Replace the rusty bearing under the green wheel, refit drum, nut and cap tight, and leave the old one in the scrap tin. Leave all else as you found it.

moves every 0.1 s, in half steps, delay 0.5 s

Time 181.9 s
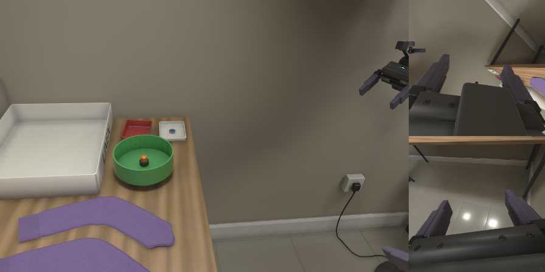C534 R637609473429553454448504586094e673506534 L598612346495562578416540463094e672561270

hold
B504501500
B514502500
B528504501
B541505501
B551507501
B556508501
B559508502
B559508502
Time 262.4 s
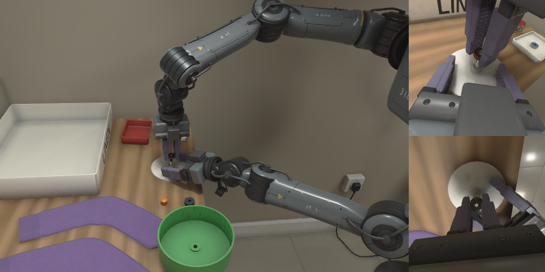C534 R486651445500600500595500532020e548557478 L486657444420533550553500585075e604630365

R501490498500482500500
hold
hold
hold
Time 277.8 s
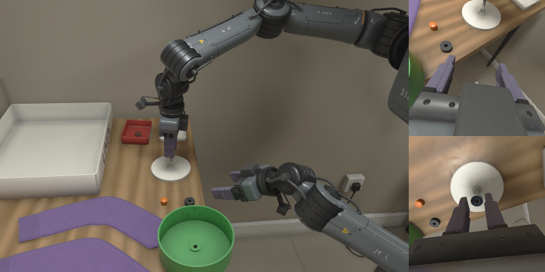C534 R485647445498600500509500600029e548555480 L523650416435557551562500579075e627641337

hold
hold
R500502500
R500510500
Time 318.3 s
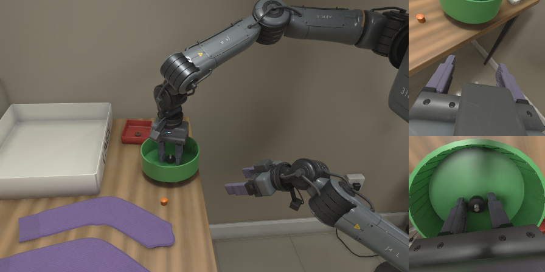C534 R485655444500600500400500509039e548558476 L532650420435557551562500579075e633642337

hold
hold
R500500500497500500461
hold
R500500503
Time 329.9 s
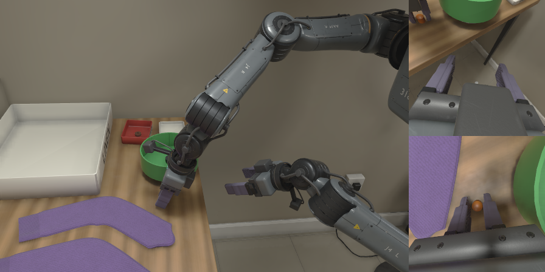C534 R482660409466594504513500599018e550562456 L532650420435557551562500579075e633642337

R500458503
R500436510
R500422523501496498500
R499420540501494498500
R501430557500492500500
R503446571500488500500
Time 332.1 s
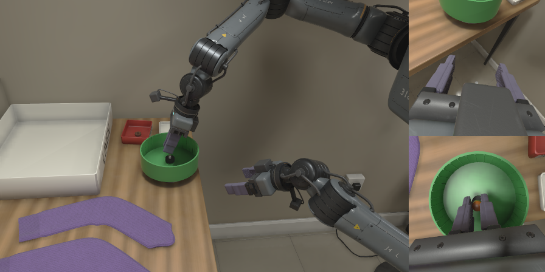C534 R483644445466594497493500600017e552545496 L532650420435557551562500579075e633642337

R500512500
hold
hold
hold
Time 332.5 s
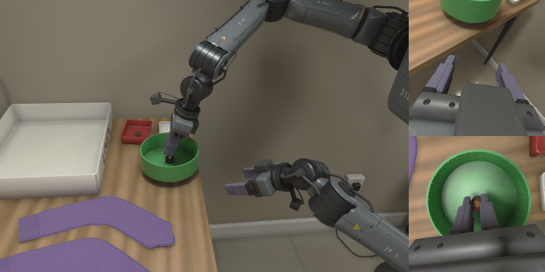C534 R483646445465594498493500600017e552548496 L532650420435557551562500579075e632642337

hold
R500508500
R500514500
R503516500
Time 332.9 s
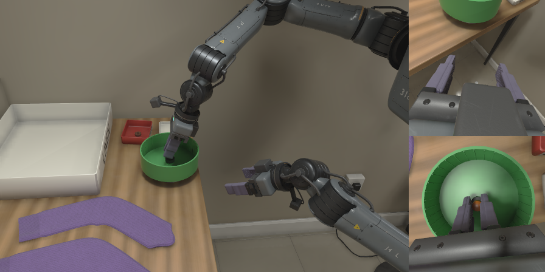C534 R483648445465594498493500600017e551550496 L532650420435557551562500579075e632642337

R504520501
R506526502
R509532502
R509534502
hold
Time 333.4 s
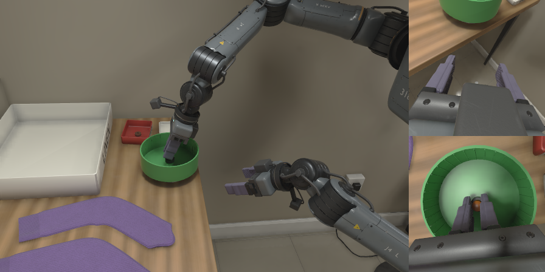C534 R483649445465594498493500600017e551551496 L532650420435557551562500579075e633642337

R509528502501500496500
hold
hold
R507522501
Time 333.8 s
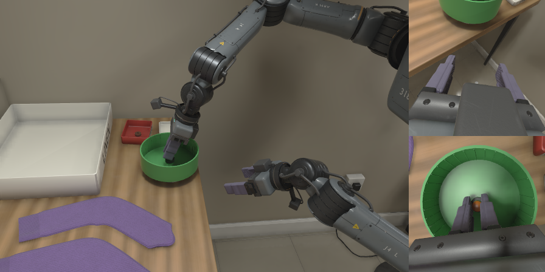C534 R483649445464593498493500600018e551551497 L531650420435557551562500579075e633642337

R506516502501500498500
R503510500
R500504500500500500500
R500498500
R500494500
R498492499
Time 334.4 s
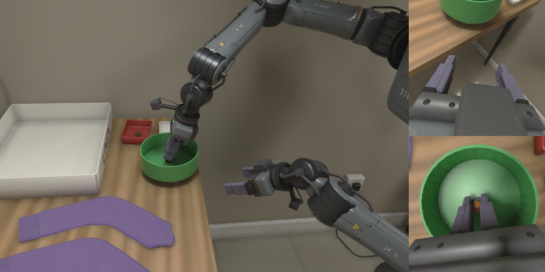C534 R483650444465594498493500600017e551552496 L531650420435557551562500579075e633642337

hold
R500500500
hold
hold
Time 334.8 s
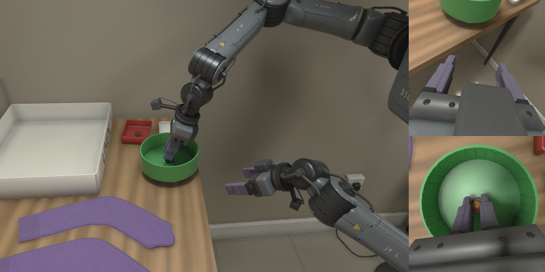C534 R483650445464593498493500600017e551552496 L532650420435557551562500579075e632642337

hold
R500506500
R500512500
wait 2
R502504501500500500511
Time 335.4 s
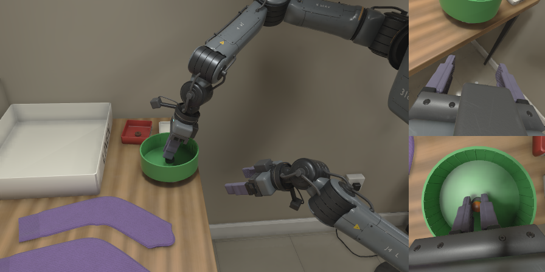C534 R483649444464593498493500600017e551551496 L532650420435557551562500579075e632642337

hold
hold
hold
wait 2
R500498500
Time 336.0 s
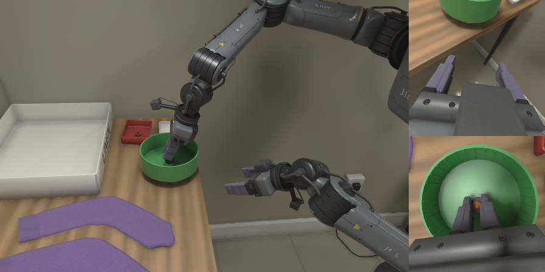C534 R483650444464593498493500600017e551552496 L532650420435557551562500579075e632642337

R500488500
R498476499
R496474499500500497500
R493478499
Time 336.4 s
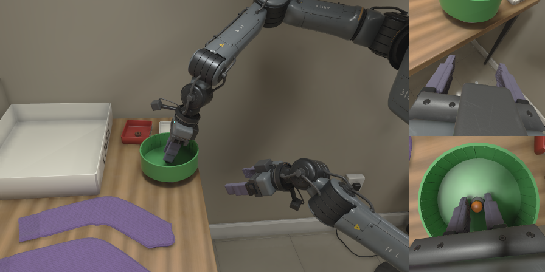C534 R483650445464593498493500600028e551552496 L532650420435557551562500579075e633642337

R493486499
hold
hold
R501500498501500498479
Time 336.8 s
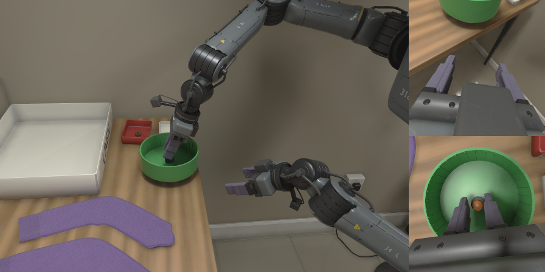C534 R483647444464593498493500600028e551551497 L532650420435557551562500579075e632642337

hold
R500500500
hold
hold
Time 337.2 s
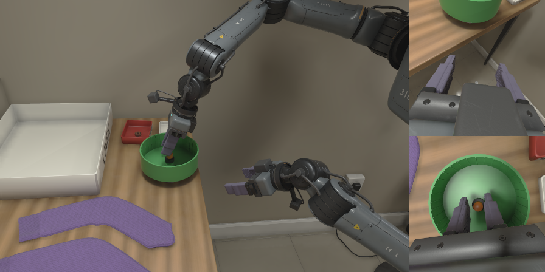C534 R482644444465594498493500600028e551549496 L532650420435557551562500579075e632642337

hold
R500502500
R500510500
R502516501
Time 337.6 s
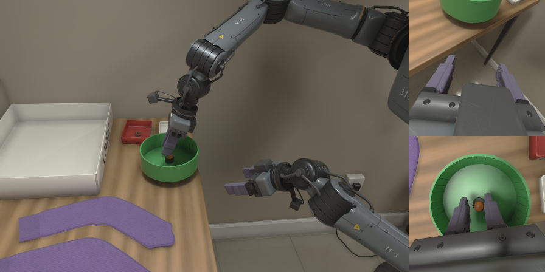C534 R482644444466594498493500600023e551549496 L532650420435557551562500579075e632642337

R504520501
R507528501
R509536502
R510542503
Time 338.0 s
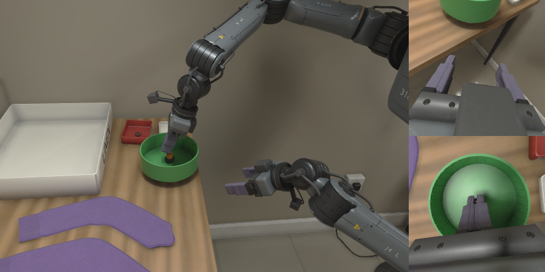C534 R482645444466594498493500600004e551549496 L532650420435557551562500579075e632642337

R509542502
hold
hold
R507530501
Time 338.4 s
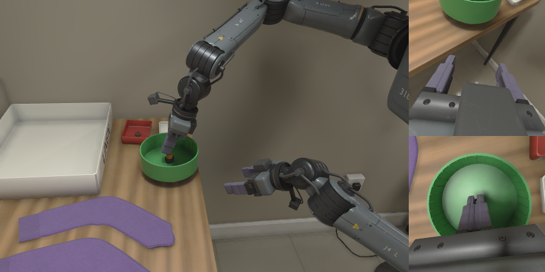C534 R482646444465594498493500600004e551550496 L531649420435557551562500579075e633642337

R504518501
R503506500
R500496500500500500526e501488496
R500494500e501488498
R498494499
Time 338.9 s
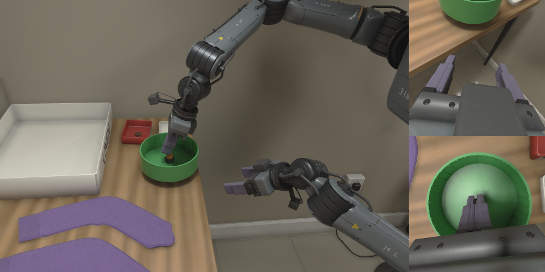C534 R482646445465594498493500600004e551550496 L531650421435557551562500579075e633642337

hold
hold
hold
hold
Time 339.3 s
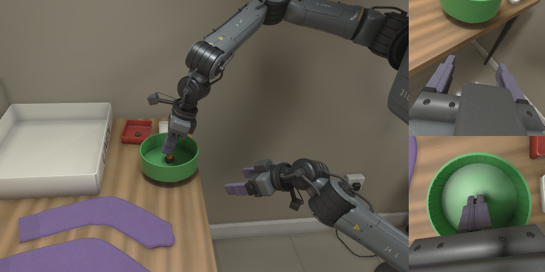C534 R482646445466594498493500600004e551549495 L532650420435557551562500579075e632643337

hold
R502502501
R504508501
R507516501
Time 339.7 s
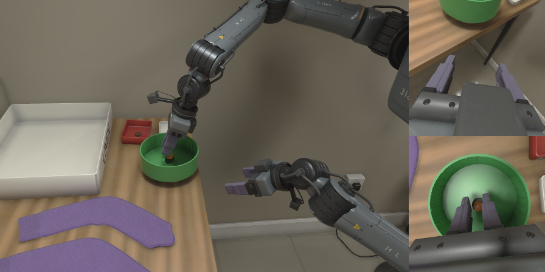C534 R482645444466594498493500600029e551549495 L532649420435557551562500579075e633642337

R507520501
R503518500
R500512500
hold
hold
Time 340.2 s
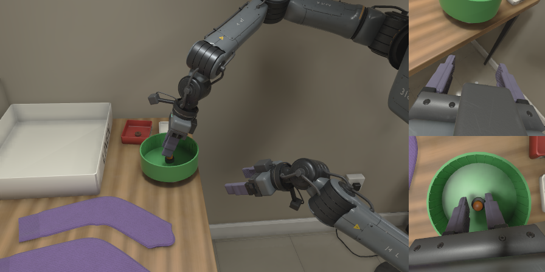C534 R482646445466594498493500600030e551549496 L532650420435557551562500579075e633642337

R500500500500500500470
hold
hold
hold
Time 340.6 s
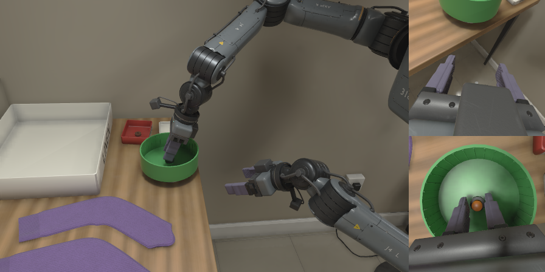C534 R483649445466594498493500600030e551551496 L532650420435557551562500579075e633642337

hold
hold
hold
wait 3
R500496500
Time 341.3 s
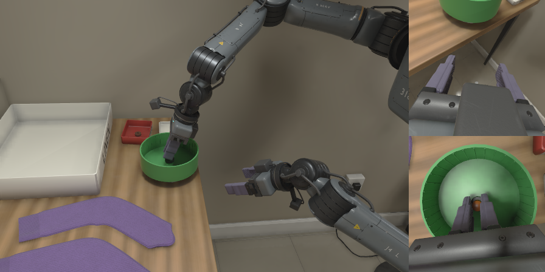C534 R483649445466594498493500600017e551551496 L532650420435557551562500579075e633642337

R500492500
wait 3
R482494496
R466494491
R451494488
R443496486
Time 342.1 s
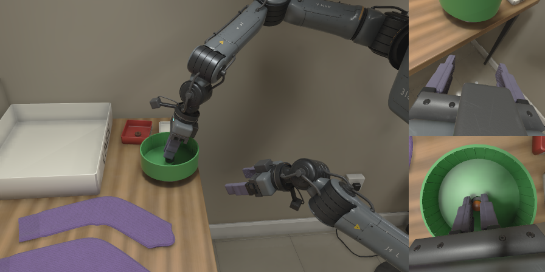C534 R483648445466594498493500600017e551551496 L532650420435557551562500579075e633642337

R440496486
R447498487
R463502492
R481508495
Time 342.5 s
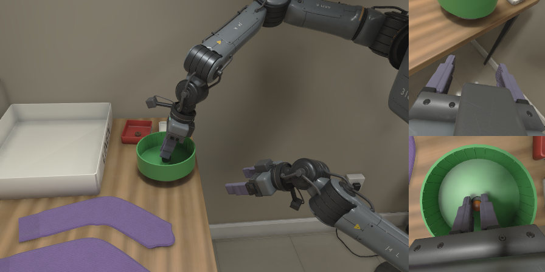C534 R480648444466594498493500600017e550551493 L532650420435557551562499579075e633642337

R493506499
R497500500
hold
hold
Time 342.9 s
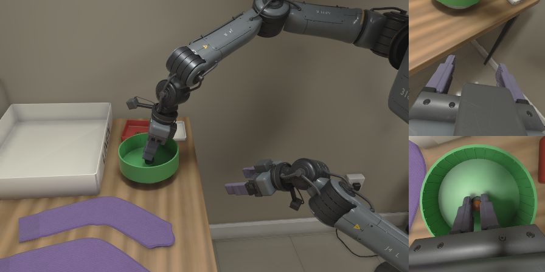C534 R467648441466594498493500600017e548555481 L532650420435557551561500579075e633642337

hold
hold
R500500500500500500517
hold
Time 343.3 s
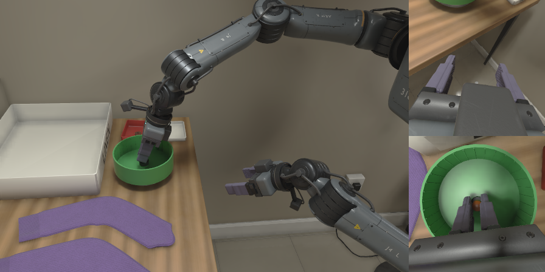C534 R465649440466594498493500600017e548557478 L532650420435557551562500579075e633642337

hold
hold
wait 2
R500490500
R500474500
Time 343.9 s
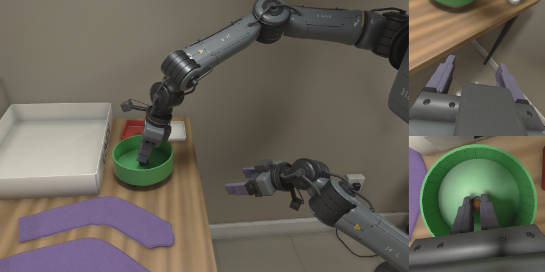C534 R465649440466594498493500600017e548557478 L532650420435557551562500579075e633642337

R502450501
R509430502
R514420501
R517420501
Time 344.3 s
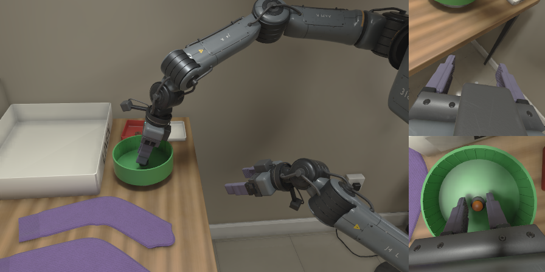C534 R465649440466594498493500600034e548557478 L532650420435557551562500579075e633642337

R516432499
R510450500e509464505
R506470499
R503488500
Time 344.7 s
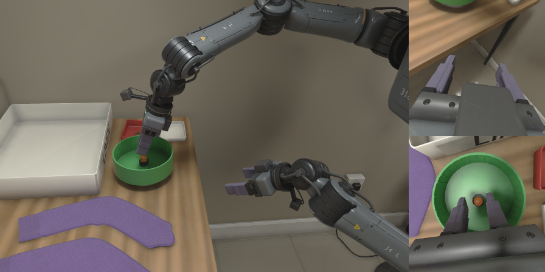C534 R466639440466594498493500600034e549551481 L532650420435557551562500579075e633642337

hold
hold
hold
hold
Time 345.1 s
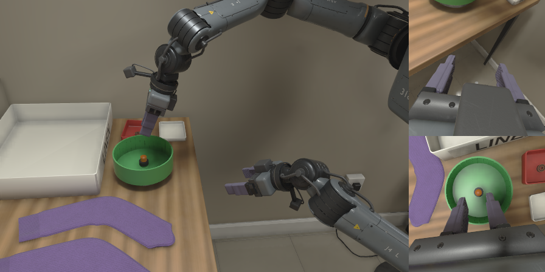C534 R469624440466594498493500600034e551541484 L532650420435557551562500579075e633642337

hold
hold
hold
hold
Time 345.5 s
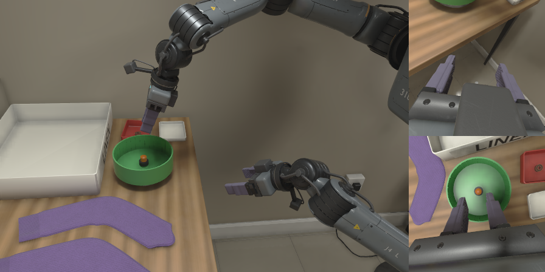C534 R469622440466594498493500600034e551540484 L532650420435557551562500579075e632642337

hold
hold
hold
hold
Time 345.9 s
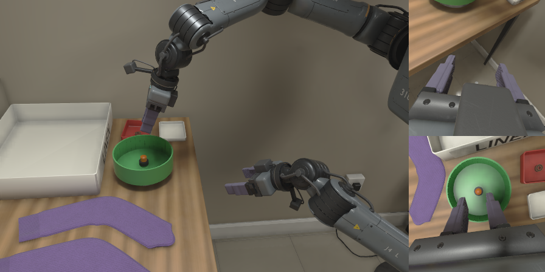C534 R469622440466594498493500600034e551540484 L532650420435557551562500579075e632642337

hold
hold
hold
hold
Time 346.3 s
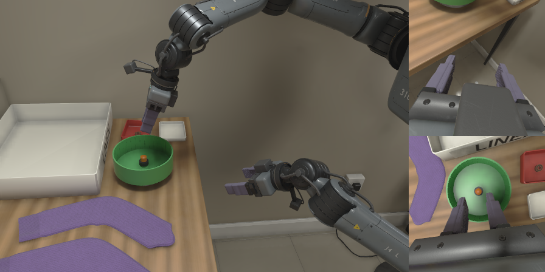C534 R469622440466594498493500600034e551540484 L532650420435557551562500579075e632642337

done
